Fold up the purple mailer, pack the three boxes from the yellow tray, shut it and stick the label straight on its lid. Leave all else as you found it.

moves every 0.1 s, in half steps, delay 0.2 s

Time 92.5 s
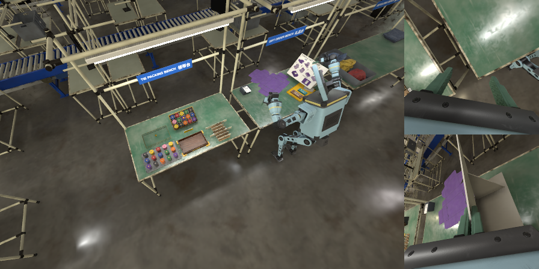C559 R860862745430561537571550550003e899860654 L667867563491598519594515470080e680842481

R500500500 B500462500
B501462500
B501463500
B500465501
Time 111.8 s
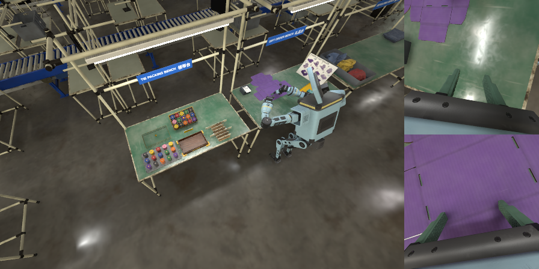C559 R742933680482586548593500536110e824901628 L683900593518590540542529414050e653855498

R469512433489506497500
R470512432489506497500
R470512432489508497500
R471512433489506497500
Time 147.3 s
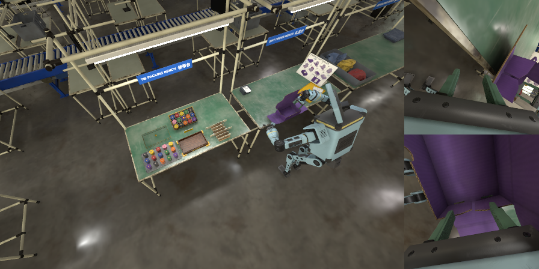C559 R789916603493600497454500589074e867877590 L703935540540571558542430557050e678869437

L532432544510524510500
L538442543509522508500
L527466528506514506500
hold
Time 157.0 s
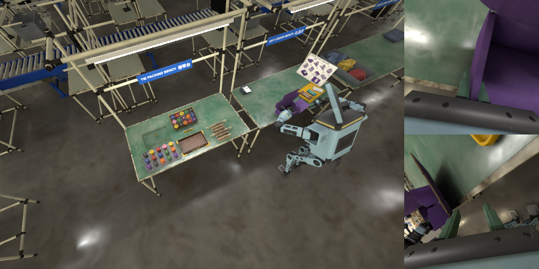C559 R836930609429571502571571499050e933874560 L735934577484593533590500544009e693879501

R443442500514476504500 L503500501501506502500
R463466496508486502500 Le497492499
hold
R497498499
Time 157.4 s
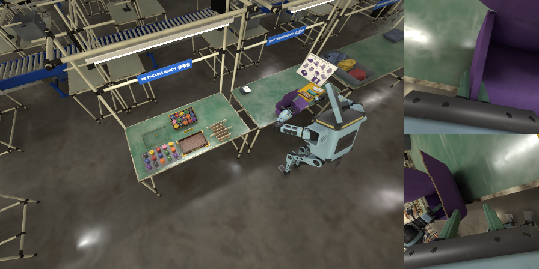C559 R825916610429570498569570517049e927877565 L735934577483593533589500545009e693880501

hold
R494500501501498502500
R463502503505490504500
R428504507511480507500
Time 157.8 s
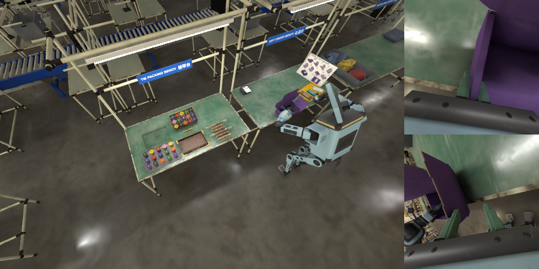C559 R823914610429570498568570520050e926877566 L735934577484593533590500544009e693879501

R410512503513474511500
R409516501514472513500
R415506500514470513500
R423490502514472513500
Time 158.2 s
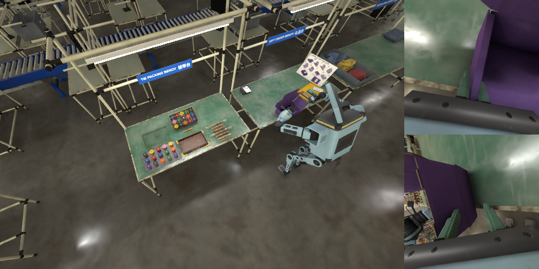C559 R809915610425566491559573535050e916885571 L735934577483593533590501544009e693879501

R433480504509484508500
R443478500504496502500e457498525
R457490497505502493500
R467504494507506484500
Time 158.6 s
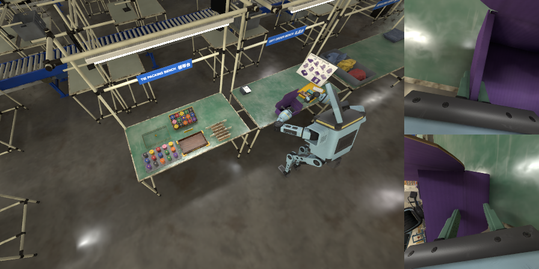C559 R793913611423561484547573550049e900891576 L734934577483593533589500545009e693879501

R475510493510510478500
R484512496512512472500
R487512498515512471500
R492514498515512471500
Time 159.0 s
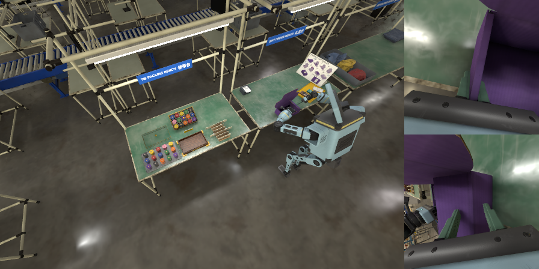C559 R787914610430571491558563552050e894889580 L734934577483593532589501545009e693879501

R495516496514514469500
R498516497514514469500
R498516497514512469500
R501518497514512469500
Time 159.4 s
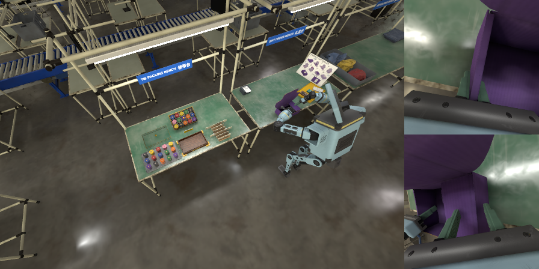C559 R786916609445583503572546552050e888886584 L734934577483593533590501545009e693879501

R503520498514512469500
R504520500515512471500
R511524503515512471500
R515536505515510471500
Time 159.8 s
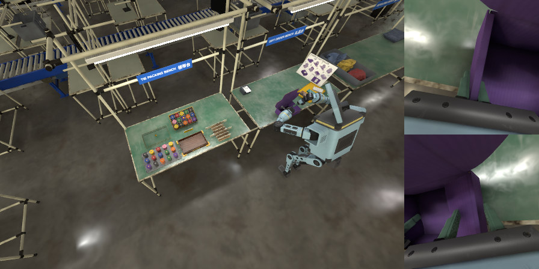C559 R785919608468593518585520549050e879883587 L735934577483593533590501544009e693879501

R511550507517508481500
R507558508516504496500e501518490
R505544504510502501500e509512492
hold
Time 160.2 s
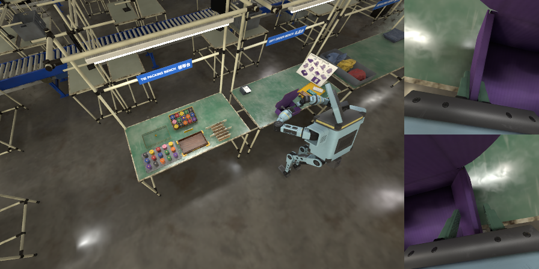C559 R787927609484594530590501544050e872884587 L735934577483593533590501544009e693879501

L499500498
R501502502
R501502502502500499460
R504500502502500499460
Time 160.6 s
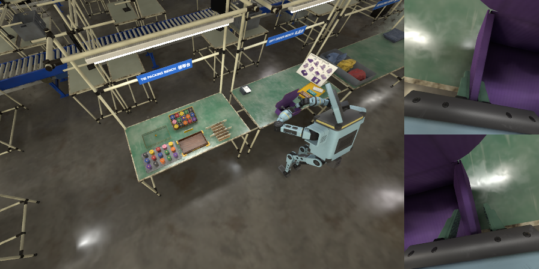C559 R787930610483593533590500544050e874885586 L735934577483593533590501543009e693879501

R504500502500500500460
R508502507501502497469
R510504506
hold
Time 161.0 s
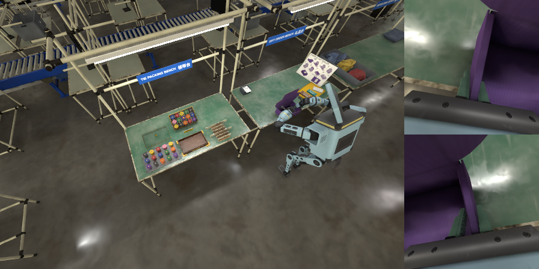C559 R787930610482593533590501544015e874885586 L735934577483593533590500544009e693879501

R504502502
hold
R504502502
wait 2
R504510502500502500508
R504518502
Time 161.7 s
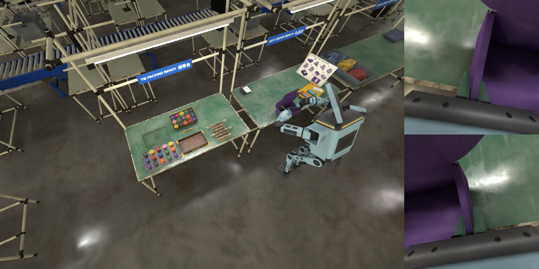C559 R788930610483593534590500545008e875885586 L735934577484593533590501543009e693879501

R504524502
R504530502501502497508
R504536502
R504534502
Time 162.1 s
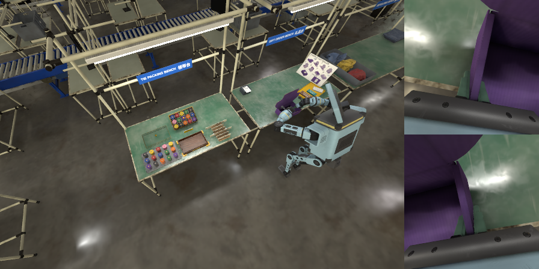C559 R788931610482593534589501545010e875885586 L735934577483593533590501544009e693879501

R504532502
hold
hold
hold
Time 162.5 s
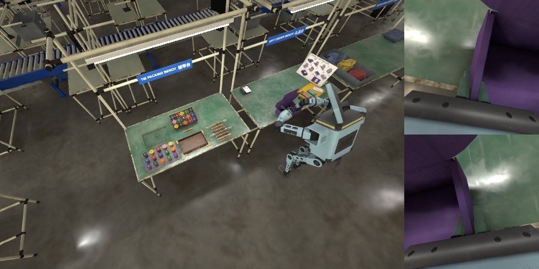C559 R788933610483593533589500545010e874886586 L735934577483593533590501544009e693879501

R504510502500502500540 L499498503
R504488502 L499496503
R502450503
R499416503500500500500 L500496500
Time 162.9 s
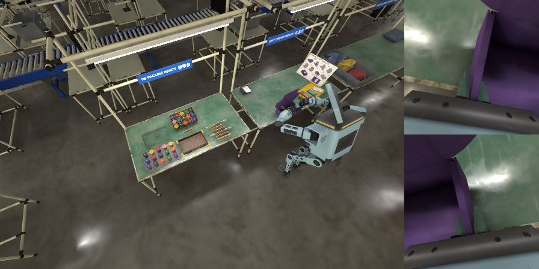C559 R788933610484593532590500545014e874886586 L735934577484593533590500544009e693879501

R498404501497500499500e489454520
R504408502496500498500e490452519 L499500503
R527428515495500496500e512460514 L494500513
R553448525494500497500 L489498525
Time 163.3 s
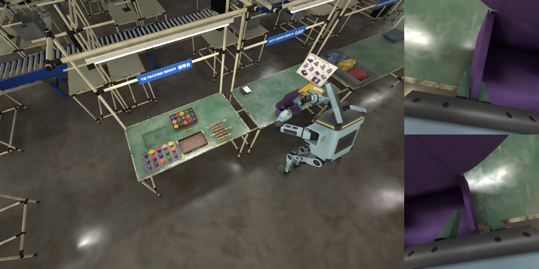C559 R789918610484594531590500544049e873880589 L735934577483593534590501543009e693878501

R565458530494502497500 L487498530501500497500
R566458531494500497500 L486498531
R563458531493500495500 L485500529
R561462530493500495500 L485500527
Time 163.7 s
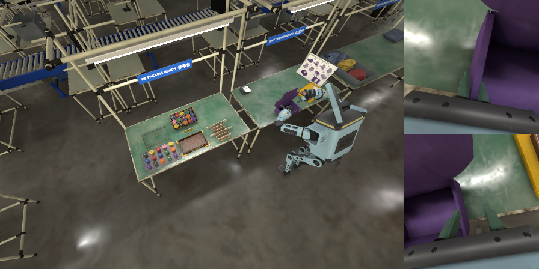C559 R798905615486595528590500544049e879873591 L732934581484593533590500543009e694878503

R539478517 L491500517
R515492505
hold
R498500501500502500500
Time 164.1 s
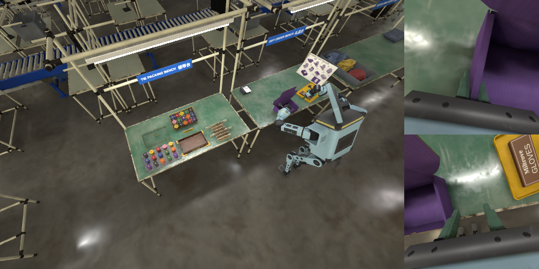C559 R810897621489597523590500544049e887868591 L729934587484593534590500543009e695877505

hold
R500500500
hold
hold
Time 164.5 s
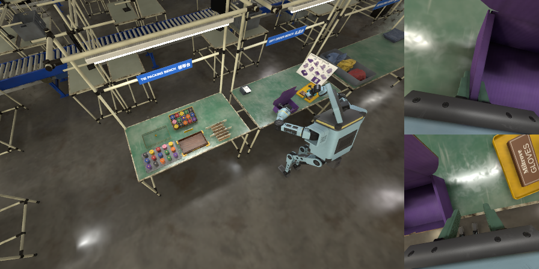C559 R810897621489597523590500543049e887868591 L729934587484593534590500543009e695877505

R499500498
hold
L502498499
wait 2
L500500500 B504500500
B513501500
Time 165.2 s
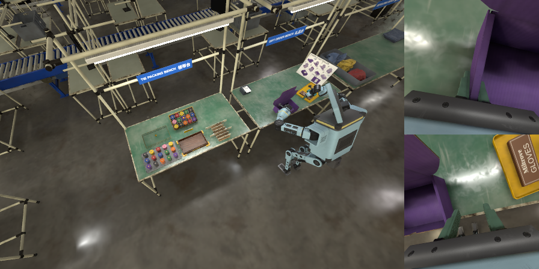C559 R810897620489597523590500543049e887868591 L730934586484593534590500543009e695877505

B525502500
B538503499
B549504499
B558505499
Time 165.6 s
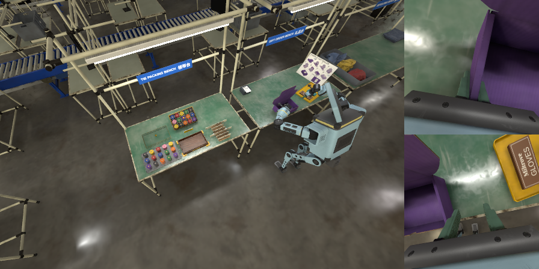C559 R807897624489596524590500543049e885868595 L727933590484593534590500543009e693878509

B562505499
B564505499
B563505499
B558505499
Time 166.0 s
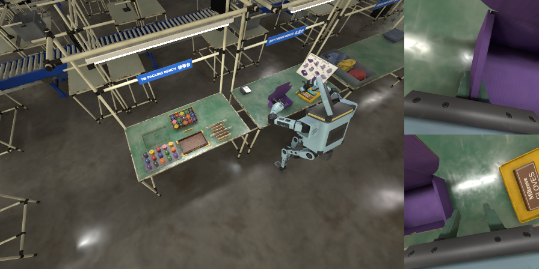C559 R796897645489597524590500543049e873868615 L715934611484593534590500543009e681878530

B550504499
B540503499
B529502499
B515501500
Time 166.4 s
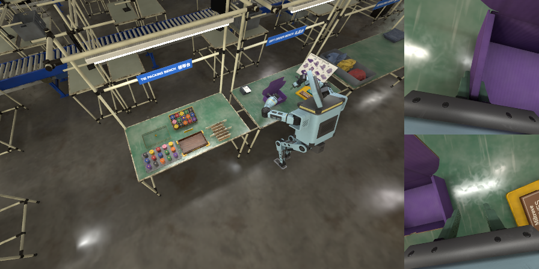C559 R783898667489597523590500543049e861868637 L703934634484593533590500543009e668878552

hold
hold
hold
hold
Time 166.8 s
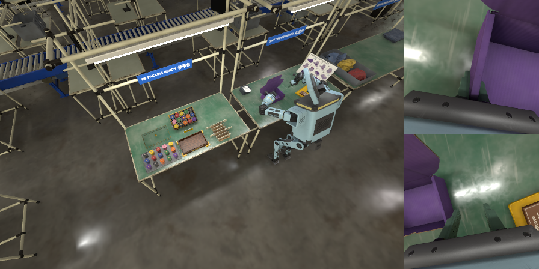C559 R779898674489597523590500543049e857868644 L699934641484593533590500543009e664878559

hold
hold
hold
R542508490500498500540 L500496500500500500521
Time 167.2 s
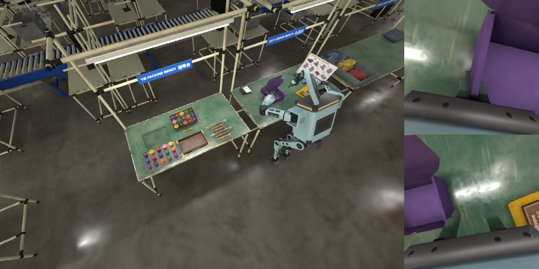C559 R779897674489597523590500543049e857868643 L699934640484593534590500543009e664878559

R583518480500494500540 L498490501
R602522477501494502540 L499466505
R601522475500492500500 L495442507499500498500
R599522476500492500500 L491430512496498498500
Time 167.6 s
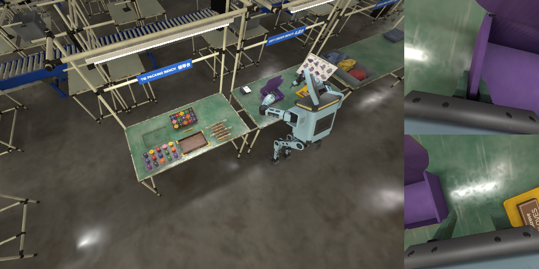C559 R788899672489597524590500544072e866869641 L699933640484593533590500543023e664877559

R599524476500494500500 L490430510
R600522478500494500500 L491428512497498499500
R599522476500492500500 L490432510499504498500e493460508
R599520476500492500500 L478448506503524494500
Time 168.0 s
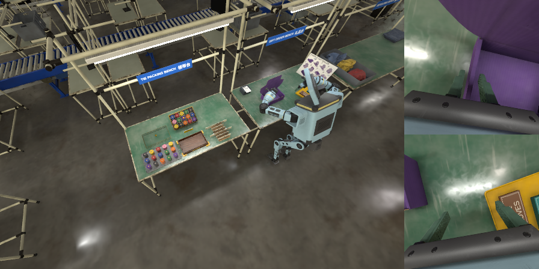C559 R807903667487596524587500549098e888866629 L698921642485593532590500543030e663871561

R599522476498494501500 L461464499508548486500
R598520474498494501500 L449468495512560484500
R599522476500494500500 L445464492512562484500
R599522476500494500500 L449464495512562484500
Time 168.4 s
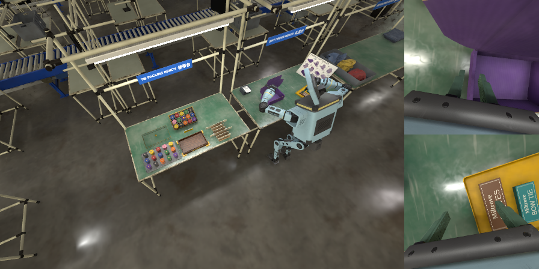C559 R828908662485596523585500553098e907855612 L694909644492594534594497533030e659865557

R592520480500494500500e527434427 L455466498514562485500
R558512488 L459466500517562486500
R520504495 L461466504518560487500
L465468511521560488500
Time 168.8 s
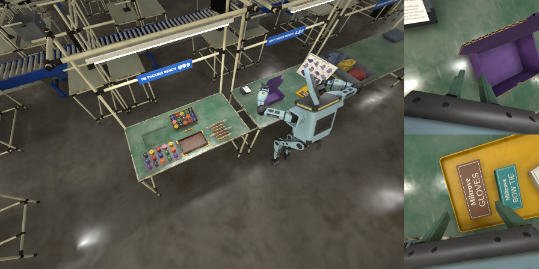C559 R852913657484596523582500557098e916837595 L682900643524589540597482482030e652865547

L472470516525558488500
L479472519530556488500
L485474522534554490500
L491478528537552493500
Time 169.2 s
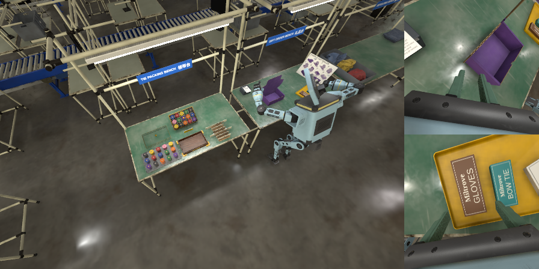C559 R854914656484596523582500558098e916836593 L674893645549579537577479440030e654865550

L494482531538546494500
L498492522526530497500
hold
hold
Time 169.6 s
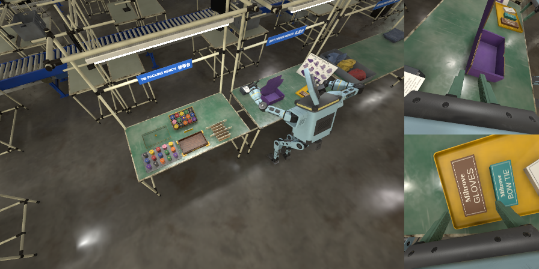C559 R854914656484596523582500558098e916836593 L671888650568566533548495412030e661863561

hold
hold
hold
R488528516500500500493
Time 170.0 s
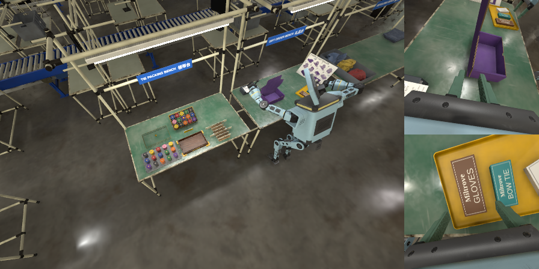C559 R854914656484596523582500558098e916836593 L671888651569564532544498410030e662862563

R476556530
R473572534
R477568529
R487554517 L500498500
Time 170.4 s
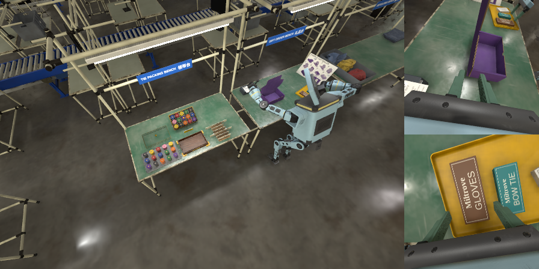C559 R851921660484596522582500558091e915841598 L671888651569564533544498410030e662862563

R496536505
R500516500
R500504500
hold
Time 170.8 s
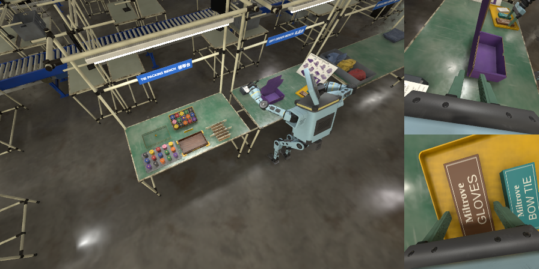C559 R849932663484596522582500558091e912849605 L671888651569564533544498410030e662862563

R500500500
R500500500500500500497
hold
R500500500500500500497
hold
R500500500500500500497
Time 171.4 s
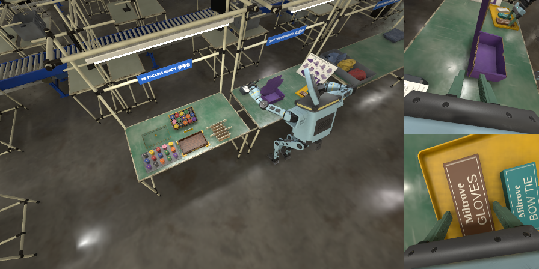C559 R849932663484596523582500558088e912849605 L671888651569564533544498410030e662862563

hold
R500500500500500500497
hold
R500500500500500500497
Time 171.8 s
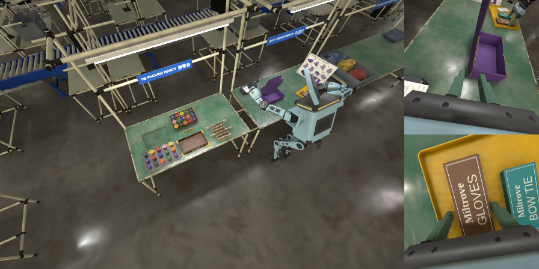C559 R849932663484596523582500558082e912849605 L671888651569564533544498410030e662862563

hold
R500500500500500500497
hold
R500500500500500500497
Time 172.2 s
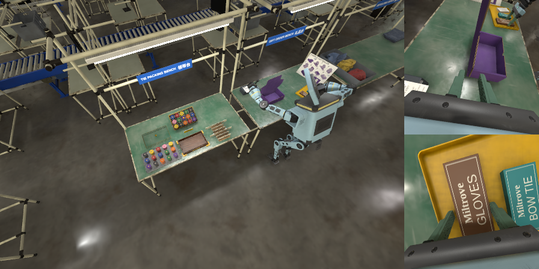C559 R849932663484596523582500558076e912849605 L671888651569564533544498410030e662862563

hold
R500500500500500500497
hold
R500492500
R496460500500498500500
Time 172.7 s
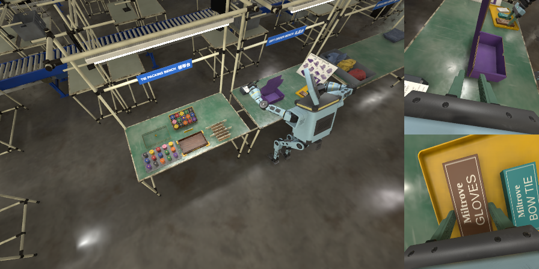C559 R849932663484596523582500558069e912849605 L671888651569564533544498410030e662862563

R484428500500494500500
R450436496500480500500
R415460496500464500500
R396476495500456500500
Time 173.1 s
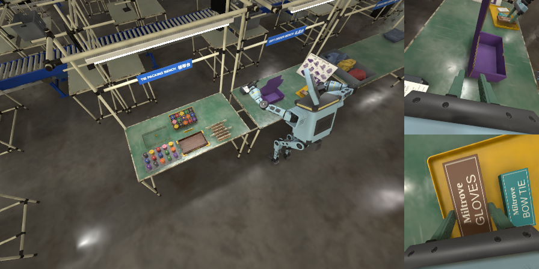C559 R848926663484596522581500559069e913847604 L671888651569564533544498410030e662862563

R394478496500456500500
R395478493500458500500e446550563
R395476493501458502500e437546563
R396476495501456502500e429546561
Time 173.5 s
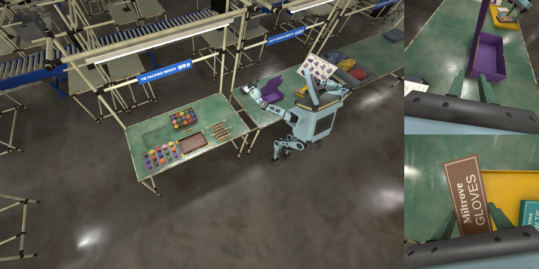C559 R830918662479596517563500577069e906858614 L671888651569564532544498410030e662862563

R398478494500456500500e422540561
R396476495500458500500
R397478492500458500500
R396484495501456502500
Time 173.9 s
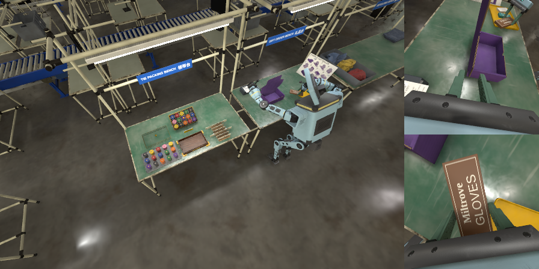C559 R805912661474596509532500595069e891867627 L671888651569564533544498410030e663862563

R397490497501458502500
R397496497500458500500
R396498499500458500500
R396502499500458500500
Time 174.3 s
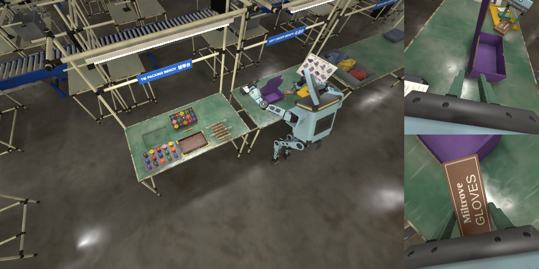C559 R785909659472596501504500600069e870872638 L671888651569564533544498410030e663862563

R396502499501458502500e395494521
R396502499501462502500
R394500500501470502500
R394500500500482500500
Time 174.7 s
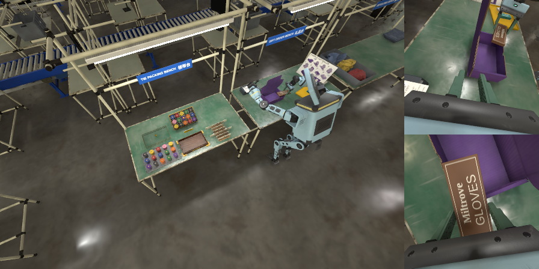C559 R763909659474596492472500596069e847873644 L671888651569564533544498410030e662862563

R400506502
R422532501
R450564496501502502500
R471590493
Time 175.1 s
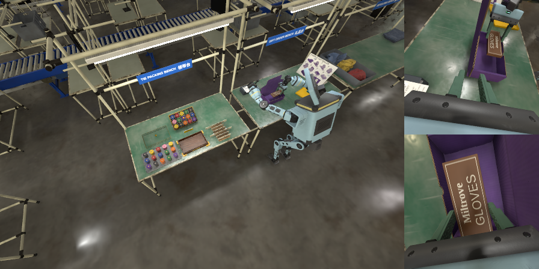C559 R738909659476596487454500589069e824871643 L671888651569564533544498410030e662862563

R480596493
R490576494
R499548498e499514494
R500522500
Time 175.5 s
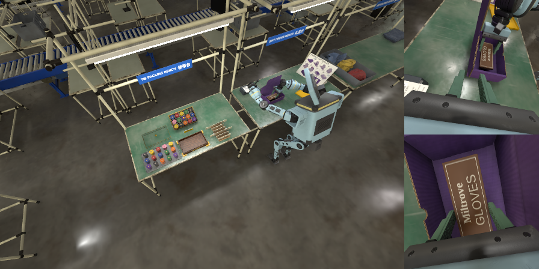C559 R730924658476596487455500589069e816878639 L671888651569564533544498410030e662862563

hold
hold
hold
R500502500500500500529
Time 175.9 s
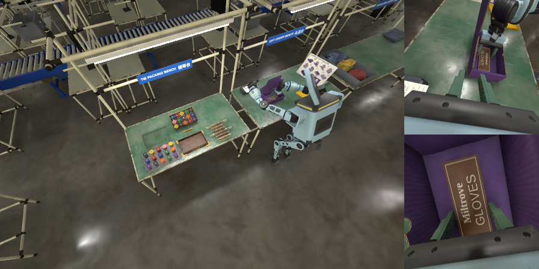C559 R729932657475596488455500589069e816879638 L671888651569564533544498410030e663862563

R500492500
R500454500
R503410501
R510398501
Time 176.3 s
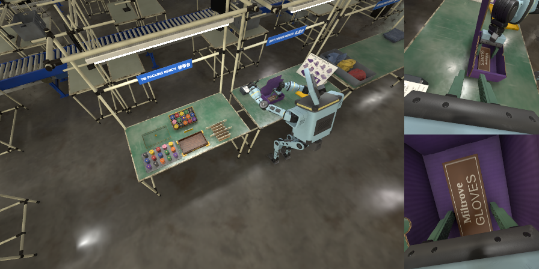C559 R729932657475596488455500589084e816879638 L671888651569564533544498410030e663862563

R524412502
R560448508
R592482512
R611500513e605506511
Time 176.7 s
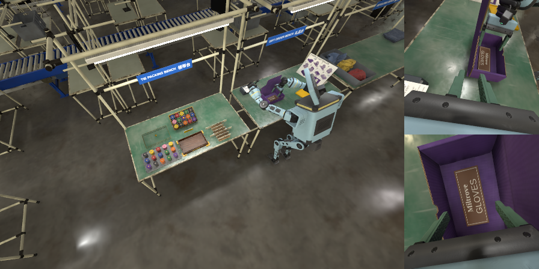C559 R731913657475596488455500589098e818872642 L671888651569564533544498410030e663862563

R611500513500502500500e607502506
R608500512500508500500e607502499
R608502512498516501500
R609500514498520501500
